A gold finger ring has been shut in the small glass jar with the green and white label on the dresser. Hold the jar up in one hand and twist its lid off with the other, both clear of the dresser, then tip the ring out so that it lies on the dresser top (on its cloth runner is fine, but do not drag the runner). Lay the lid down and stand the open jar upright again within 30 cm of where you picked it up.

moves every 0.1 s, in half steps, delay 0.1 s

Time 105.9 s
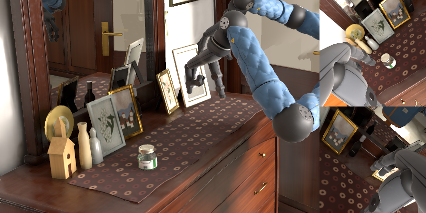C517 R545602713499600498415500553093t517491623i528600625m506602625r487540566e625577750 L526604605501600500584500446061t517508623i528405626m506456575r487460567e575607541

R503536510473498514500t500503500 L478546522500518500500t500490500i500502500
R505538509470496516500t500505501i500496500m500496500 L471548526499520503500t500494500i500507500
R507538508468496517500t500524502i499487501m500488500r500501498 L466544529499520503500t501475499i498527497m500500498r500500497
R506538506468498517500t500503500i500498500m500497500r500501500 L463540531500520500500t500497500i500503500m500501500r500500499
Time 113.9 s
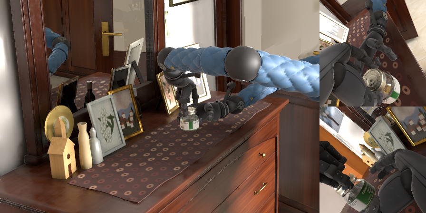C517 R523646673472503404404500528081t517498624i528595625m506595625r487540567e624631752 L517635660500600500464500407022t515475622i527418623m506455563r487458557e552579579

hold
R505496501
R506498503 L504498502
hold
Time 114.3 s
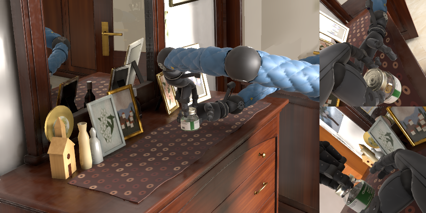C517 R523646674472503404404500528081t517498624i528595625m506595625r487540567e624631752 L517635660500600500464500407023t519476623i527418623m506455563r486457557e552579579

hold
L503496501
hold
R505496497t500502500i500499500m500498500
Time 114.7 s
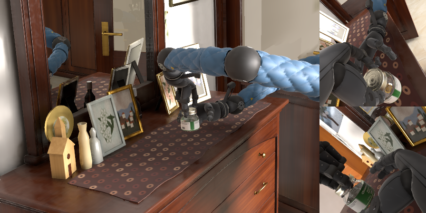C517 R523646674472503404404500528081t517498624i528595625m506595625r487540567e624631752 L517635660500600500464500407023t519476623i527418623m506455563r486457557e552579579

R502496492t500505501m500497500
R500498481t501523501i499490501m500489500r500500498
R496498465t500502500i500500499m500498500r500501500
R491498454t501517499i499492500m500491499r500501498
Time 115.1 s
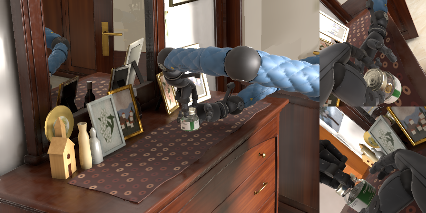C517 R523646672472503404404500528071t517504625i528592625m506591625r487540567e624632751 L517635660500600500464500407023t519476623i527418623m506455563r486457557e552579579

R490498452t500489499i500504499m500505500r500500501
R491500454m500505500 Lt507454477
R494498459t499487499
R495498464i500502500
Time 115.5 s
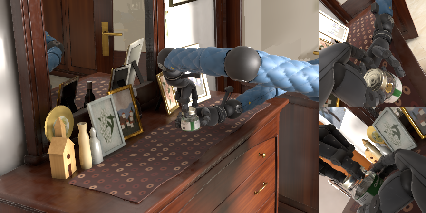C517 R520647662472503404404500528069t517506625i528591625m506591625r487540566e620635742 L517635660500600500464500407023t519476623i527418623m506455563r486457557e552579579

R496498470
R498496473
R500496481
R503496489
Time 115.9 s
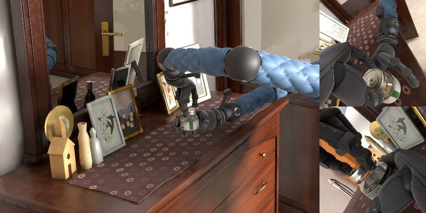C517 R518647655472503404404500528077t517500624i528593625m506593625r487540567e618636735 L517635660500600500464500407022t517475623i527418623m506455563r486457557e552579579

hold
hold
Rt500503500i500498500m500497500
Rt500505500i500496500m500495500
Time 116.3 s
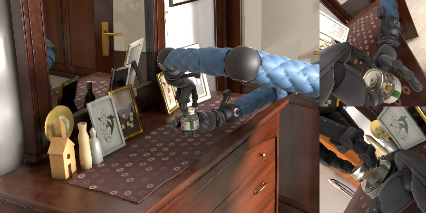C517 R517647654472503404404500528077t517500624i528593625m506593625r487540567e618636734 L517635660500600500464500407022t517475623i527418623m506455563r486457557e552579579

Rt500505500i500496500m500495500
Rt500505500i500496500m500495500
Rt500505500i500495500m500495500
Rm500495500
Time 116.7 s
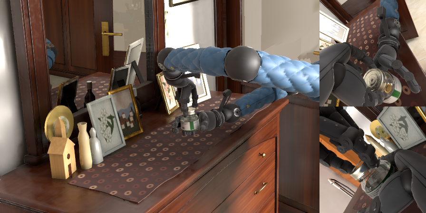C517 R517647654472503404404500528067t517505624i527589625m506588625r487540567e618636734 L517635660500600500464500407022t517475623i527418623m506455563r486457557e552579579

R506494499t500504500i500501500m500495500
Rt500504500m500495500
Rt500504500m500495500
Rt500504500m500495500
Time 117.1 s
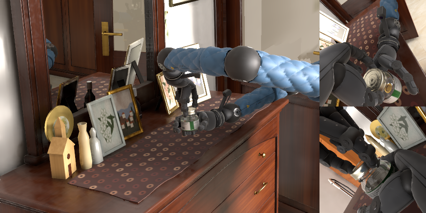C517 R517647654472503404404500528058t517510624i527588625m506582625r487540567e618636734 L517635660500600500464500407022t517475623i527418623m506455563r486457557e552579579

Rt500504500m500495500
Rt500504500m500495500
Rt500504500m500495500
Rt500503500m500495500
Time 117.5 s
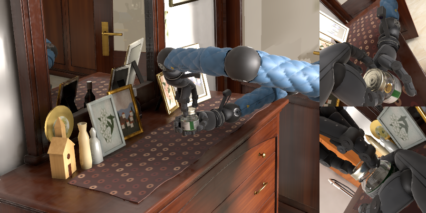C517 R517647654472503404404500528051t517515624i527589625m506576625r487540567e618636734 L517635660500600500464500407022t517475623i527418623m506455563r486457557e552579579

Rt500503500m500495500
Rt500503500m500495500
Rt500503500m500495500
Rt500503500m500495500
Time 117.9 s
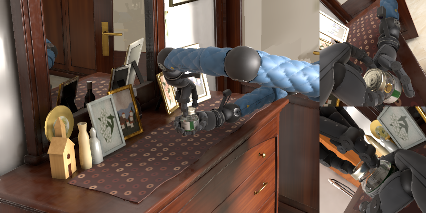C517 R517647654472503404404500528045t517518624i527589625m506570625r487540567e618636734 L517635660500600500464500407022t517475623i527418623m506455563r486457557e552579579

Rt500503500m500495500
Rt500504500m500495500
Rm500495500
Rt499500500m500500499
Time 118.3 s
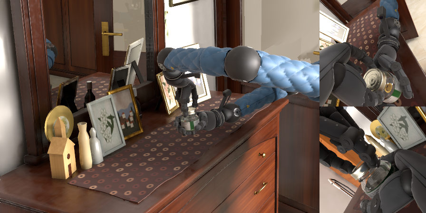C517 R517647654472503404404500528038t517522624i527589625m506564625r487540567e618636734 L517635660500600500464500407022t517475623i527418623m506455563r486457557e552579579

Rt501519495i499490500m500491496r500500499
Rt504539484i498478498m500481490r500500497
Rt507550472i498470495m500474485
Rt507543476i498477496r500500497
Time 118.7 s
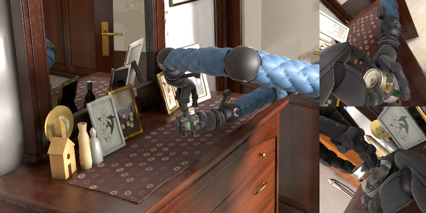C517 R517647654472503404404500528024t517530621i527581625m506560623r487540566e618636734 L517635660500600500464500407022t518475623i527418623m506455563r486457557e552579579

Rt506539479i499483497m500477488r500500497
Rt506538481i499487499m500479490r500500497
Rt506539479r500500497
hold
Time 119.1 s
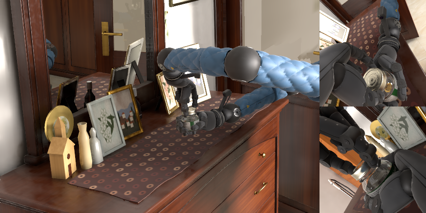C517 R517647654472503404404500528017t517532620i526573622m506557620r487540562e618636733 L517635660500600500464500407022t518475623i527417623m506455563r486457557e552579579

Rt507542478m500480491r500501497
R509496499
hold
Rm500480490r500501498
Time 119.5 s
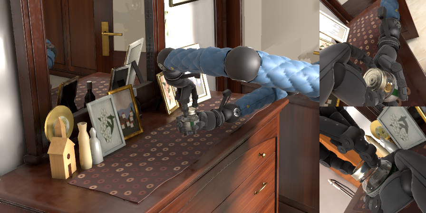C517 R517647654472503404404500528018t516531620i526574623m506557621r487541558e618637733 L517635660500600500464500407022t518475623i527417623m506455563r486457557e552579579

R509494499
hold
hold
L504496502500494500500
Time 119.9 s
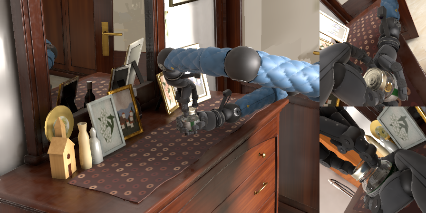C517 R517647654472503404404500528018t516531620i526574623m506557621r487542557e618637733 L517635660500600500464500407022t518475623i527417623m506455563r486457557e552579579

L505496504500484500500
L505496504498474501500
L505494504499468503500
L502494503501462502500e515480486
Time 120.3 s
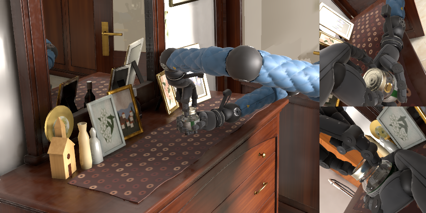C517 R517647654472503404404500528018t517531620i526574623m506557621r487542556e618637734 L517635661500600500474500403022t516475622i527417623m506455563r486457557e553578577

Re497498495 L498496501501460502500
L496496500501460502500
L493496500501458502500
Ri499485498m500481491r500501500 L498498501500458500500
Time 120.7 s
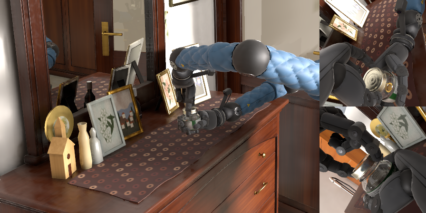C517 R519647654474503403403502526018t517531620i526575623m506557621r487542556e618635735 L518635661500600500496500400022t514474622i527417623m506455563r486457557e556574573

L498496501501458502500
L498496501499458503500t515455476
L503498501498462501500
L505496501500476500500
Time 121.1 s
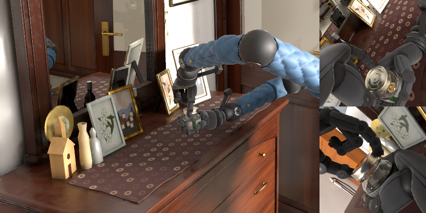C517 R518647654473503404404500527018t516531620i526573623m506557621r486543556e618636735 L517635660500600500529500404021t513474622i527419623m506455563r486457557e561567573

hold
hold
L504498502500504500500t513466485i496549482
L505496504500514500500t505487497i498518498
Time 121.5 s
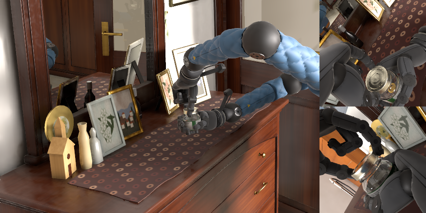C517 R518647654473503404404500527018t516531620i526573623m506557621r486543556e618636735 L517635660500600500537500407020t511473622i527419623m506455563r486457557e562563574

L505496504500522500500t500501500i500499500
R500498500502502499500 L505498504500530500500i500497500
L508498505500542500500t500499499i500496499
L506496506500554500500t500500499i500498500
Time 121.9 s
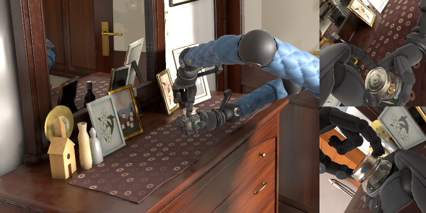C517 R518647654472503404404500528018t516531620i526573623m506557621r486543556e618637734 L517635661500600500522500402025t511477622i527417623m506455563r486457557e559569572

L504494507500558500500t502504500i501495500m500500502r500501501
L504496507500558500500t504514501i501492502m500501506r500501505
Rt507542478i500487499m500482492 L504496507500548500500t506516501i501495501m500502507r500503507
L505498504500536500500t506514501i500500501m500501507r500502507
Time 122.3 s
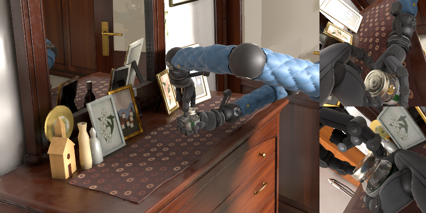C517 R517647654472503404404500528018t516531620i526573623m506557621r486543556e618637734 L517635662499600500480500402034t513484622i527412624m506456566r487458558e553577577

L505498501500520500500t503504501i500504501m500500506r500501505
Lt500498501i499505501
Li500505500r500500502
Lt499497500
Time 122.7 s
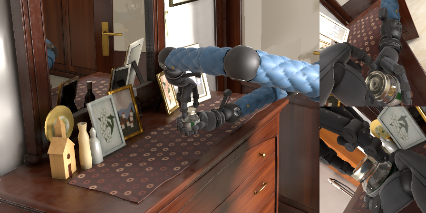C517 R517647653472503404404500528018t516531620i526574623m506557621r486543556e618637734 L518635662500600501463500407044t517495624i527413625m506457574r487460566e551579580

hold
L503498501499500498500t500501499i500502500
L501498502496500493500t500498500
L501498502493500488500t500496500i499507500
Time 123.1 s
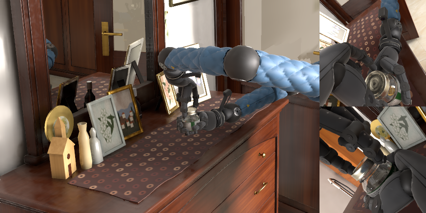C517 R518647654472503404404500528018t516531620i526574623m506557621r486543556e618637734 L518635662500600500464500407039t517492624i527416625m506456574r487460567e551579580

L501498502t501482499i498519498m500500498r500500498
Lt500499500i500501500m500500501r500499500
L504498500500500500500i501494500m500500501r500500501
Ri500486497m500482492 Lt500494499i499508499m500500501r500500501
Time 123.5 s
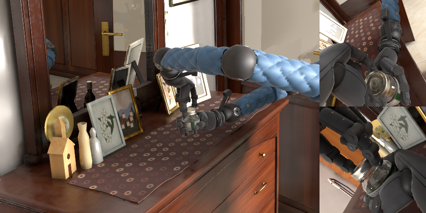C517 R517647654472503404404500528018t516531620i526574623m506557621r486543556e618637734 L517635662506600497464500407029t517486624i526424625m506456574r487460566e550579583

Lt502469494i497532491m500500498r500500498
Lt505450482i496549478m500500497r500500497
Rt507541478i500488499 Lt507446477i495551472m500500497r500500497
Lt509445475i495552470m500500497r500500497
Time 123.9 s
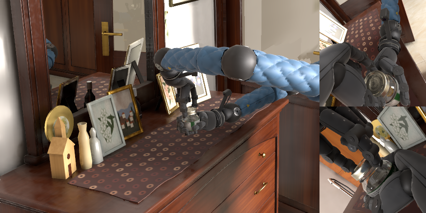C517 R517647654472503404404500528017t516531620i526572622m506558621r486543556e618636734 L518635662506600497464500407027t515484623i526425624m506456573r487460565e550579583

Li495553470m500500497r500500497
Lt511449476i495554469m500500497r500500497
Li495556469m500500497r500500497
hold
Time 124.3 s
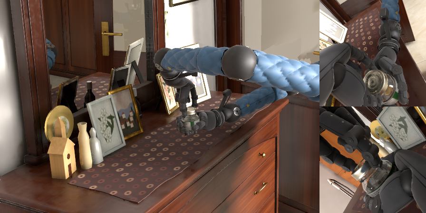C517 R517647654472503404404500528018t516531620i526573622m506558621r486543556e618637734 L517636662506600497464499407024t513479623i526422624m506456569r487460561e550579583

L505494501500498500500t511452477i495557469m500500497r500499497
L505494501500486500500
L508494502500474500500m500500497r500499498
L508494502498468501500
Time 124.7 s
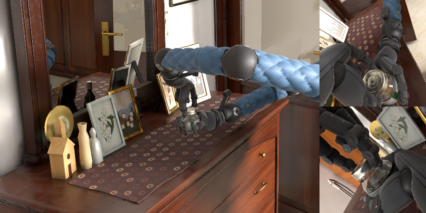C517 R517647654472503404404500528018t516531620i526573622m506558621r486543556e618637734 L517636662506600497466499406024t513479622i526421624m506456566r487459558e551579582

L506494503498468501500
L504494502501478502500t517452478m500499499r500499499
L501494502501490502500
hold
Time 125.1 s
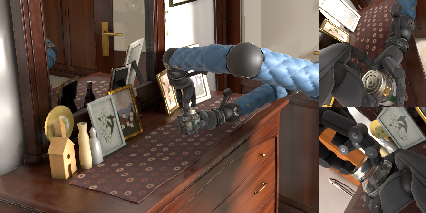C517 R518647654473503404404501527018t517531620i526573622m506558621r486543556e618636735 L519635662506600497487498401023t508478622i526422624m506456564r487458557e553577578

L498496504t518452477
L498496504501494502500
L498496504499480503500
L499496503499466503500
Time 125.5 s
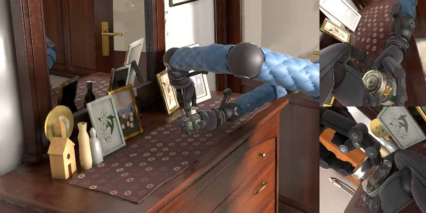C517 R518647654474503404404501526018t517531620i526573622m506558621r486543556e618635735 L519635662507600497488498401024t511479622i526422624m506455564r486457556e553576577

L502496503498460501500e516470495
L505496504498462501500
L505494504498474501500t517451476i496557469
Rt507541479i500487498m500482492
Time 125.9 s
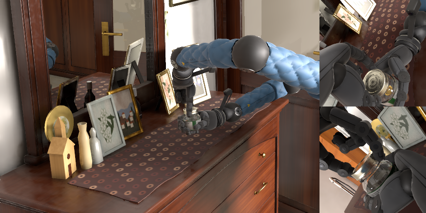C517 R519647654474503404404501526018t516531620i526573622m506558621r486543556e618636735 L519635662506600497512497401023t510479622i526423623m506455564r486457556e557571576

Ri500487498
Ri500487498 Lt521451476i497557469
Ri500488499 L504496502501492502500
Ri500488499 L508496505501482502500
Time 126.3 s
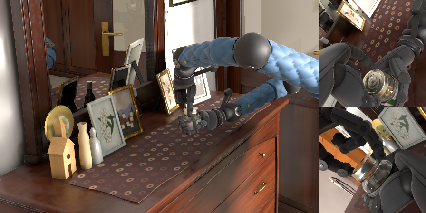C517 R519647654474503404404500526017t516531620i526572622m506558622r486543556e618635735 L519635662506600497515496401023t509479622i526423623m506455564r486457556e557570575

Ri500488499 L513494506498470501500
Ri500487498 L517494509497462499500i497557469
Ri500488498 L518494510498460501500t522450475i497557469
Ri500490499 L519496509500474500500t512451477i495554472
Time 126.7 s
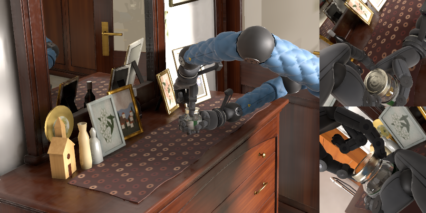C517 R519647654474503404404499526017t514530620i526571622m506558622r486543556e618636736 L519635662505600497531495405023t510478622i526423623m506455564r486457556e560565576

Rt509543477i499489499m500480489
L513496506501494497500
hold
Lt516465488i496544482
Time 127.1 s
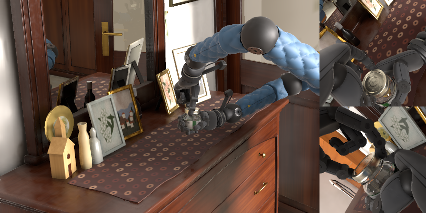C517 R518647654472502404404498528017t514530620i526570622m506557621r486543557e619637734 L520636662505600497541495409019t502475620i526423623m506455564r486457556e562561578

Rm500482491 L510494506500506500500t507488498i499516497
L505494501500514500500t501501500i500499500
L502496499501526497500t501500500
L502496499502540496500t501500500i500497500
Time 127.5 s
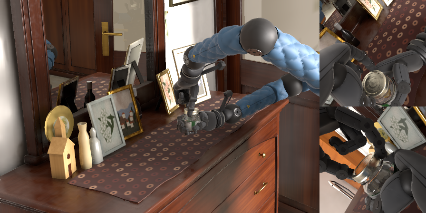C517 R517647654471502404404498529017t514530620i526570622m506556620r486543556e619638733 L519636662505600497538496408022t501477621i526423624m506455564r486457556e561563577

R510494497 L500496500503554498500t501500500i500498500
Ri499487498m500483492 L498496501504564500500t504504500i501495500m500500502r500501502
L499496503503568498500t510514501i501491501m500501506r500501505
L504498502503566498500t515515502i500493501m500500506r500501505
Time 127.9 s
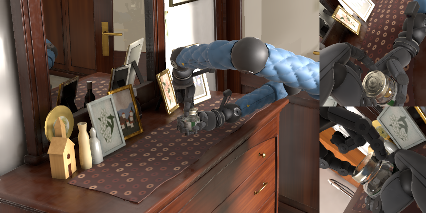C517 R517647654472503404404500528017t514530620i526570623m506556620r486543556e618637734 L519636662506600497507497400026t501480621i527420624m506455564r486457556e555574576

L504498502503558498500t511509502i500498501m500500506r500501505
L503498501503548498500t506501501i500502500m500500506r500501505
L504498502502528499500t502498501i500504500r500501505
hold
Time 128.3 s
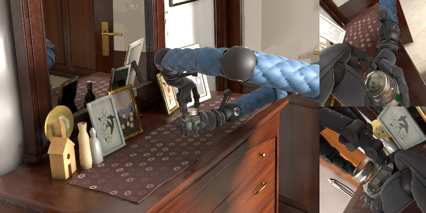C517 R517647654472503404404500528017t514530620i526570622m506556620r486543556e618636734 L518636663507600498458501409042t515493623i527413625m506456572r487459563e549580584

L504496500m500500501
hold
Li500501500
Rm500484493
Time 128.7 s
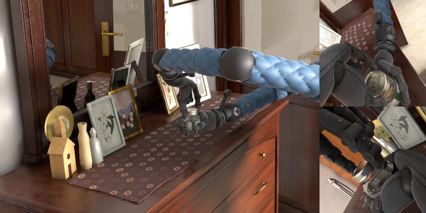C517 R518647654472503404404500528017t514530620i526570622m506556620r486543556e618636734 L519636663507600497454501411039t516491624i527416625m506456574r487460567e549581585

L504496502t501502500
L505494501t501491500i499512500m500500499r500500499
L505494501t501500500i500503500m500500501r500500501
Lt500497500i500505500r500500501
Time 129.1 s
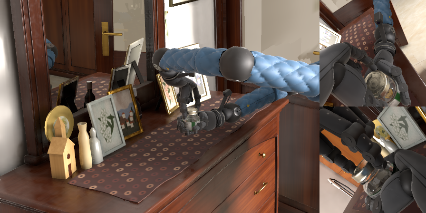C517 R517647654472503404404500528017t514530620i526570623m506557621r486543556e618636734 L519635663507600497454501411037t517491624i527419625m506456574r487460566e549580585

Lt500498500i500499500m500500501r500500501
Lt500497500
Lt500497500
Lt500492499i499509499m500500499r500500499
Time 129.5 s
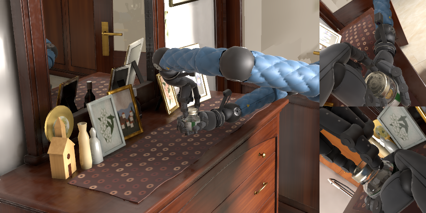C517 R517647654472503404404500528017t514530620i526570622m506557621r486543556e618636734 L519635663507600497454501411031t517487624i526422625m506456575r487460567e549580585

Lt502469493i498530491m500500497r500500497
Lt505451482i496546479
Lt507446476i496550473m500500497r500500497
Lt508444474i495551471m500500497r500500497
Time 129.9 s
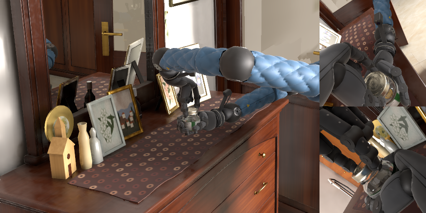C517 R517647654472503404404500528017t514530620i526570623m506557621r486543556e618636734 L519635663507600497454501411027t515484623i526426624m506456573r487460565e549580585

Li495552470m500500497r500500497
Lt510447475m500500497r500500497
Li495555470m500500497r500500497
hold
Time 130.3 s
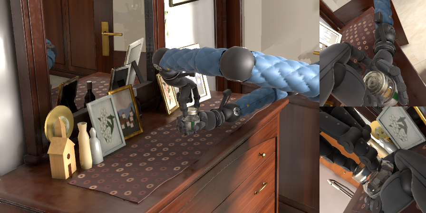C517 R517647654471503404404500529017t514530620i526570622m506557621r486543556e618637734 L518636663506600497455500411024t513480623i526423624m506456569r487460561e549580585

Lt511449476m500500497r500499497
hold
Rm500484494 Li495555469m500500497
Lt512449475m500499498r500499499
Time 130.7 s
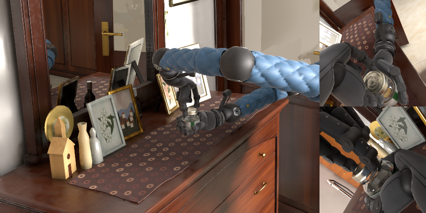C517 R517647654471503404404500529017t514530620i526570622m506556621r486543556e618637734 L518636662506600497455500411024t513480623i526423624m506456566r487459558e549580585

hold
hold
L505494504498476501500
L502494503497448502500
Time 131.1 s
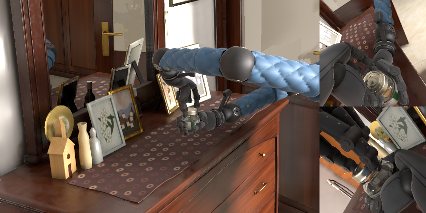C517 R517647654471503404404500529017t514530620i526570622m506557622r486543556e618637734 L518636662506600497455500411025t514480623i526423624m506455564r487458557e549580585

L500494500497432502500
L493494500498422504500e528460469
Rt508542478i499485497m500483491 L490494499498420504500t520451476i496556470m500500499r500499499
L498496497498428504500
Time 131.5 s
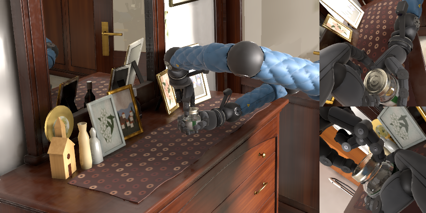C517 R518647654473503404404500527017t515531620i526571623m506557622r486543556e618636735 L518636662506600496500496400022t509477622i526423623m506455564r487458557e554574577

Ri499489499m500481489 L511496498498456501500t513455476i495552472
Lt506479489i497535478
L514500496498498497500t506480489i497536477
Lt507482489i497536474
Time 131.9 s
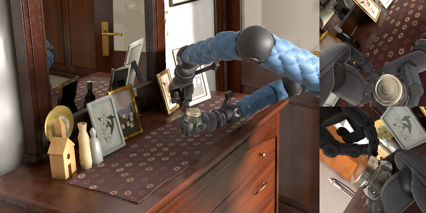C517 R518647651472504404404497528015t510529619i525567622m506555619r486543556e618638732 L516635662505600498534497406000t515445612i524446619m506455563r486457556e559566577

Lt508481487i497538472
L518502494t508481487i497537471
Rm500484493
Li497537471
